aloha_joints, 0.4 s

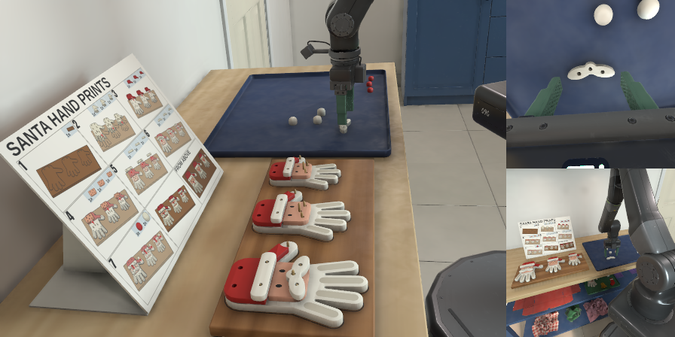R joints 22 48 101 1 31 9, 432 -220 43, 0 1 -100, -53 -85 -1, 77. Torso joints 455. Base. Camera 837 840 497, -14 -88 -46, -97 21 -10
[0.388, 0.832, 1.768, 0.017, 0.540, 0.157, 0.70, 0.455, 0.000, 0.000, 0.000]

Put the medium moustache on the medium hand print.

[0.389, 0.837, 1.768, 0.005, 0.535, 0.165, 0.70, 0.455, 0.000, 0.000, 0.000]
